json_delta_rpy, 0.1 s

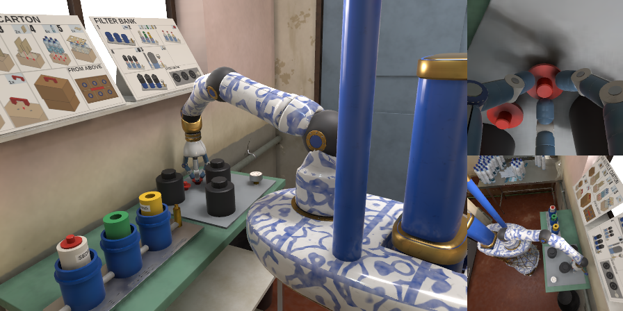R 664 -135 40, 1 -1 -100, -95 -30 0, 23, tips 0 -20 146, 17 10 146, -17 10 146. Base. Camera -276 679 541, 64 -70 -32, -75 -66 -5

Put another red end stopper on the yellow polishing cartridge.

{"arm": {"grip": 0.11}}
